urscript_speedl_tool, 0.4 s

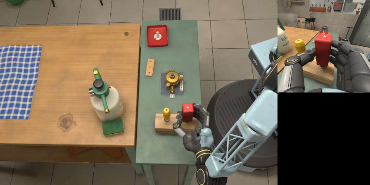R 104 1144 457, -21 24 95, 98 0 21, 37, tips 0 -31 175, 30 30 178, 0 29 178, -30 28 178. Camera 1315, -8 89 44, 100 9 0

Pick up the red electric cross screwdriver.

speedl(in_tool([0.017, 0.000, -0.005, 0.00, 0.00, 0.00]), a=5)
rq_move(218)
set_thumb([0.000, 0.000, 0.000])
set_index([0.000, 0.000, 0.000])
set_middle([0.000, 0.000, 0.000])
set_ring([0.000, 0.000, 0.000])
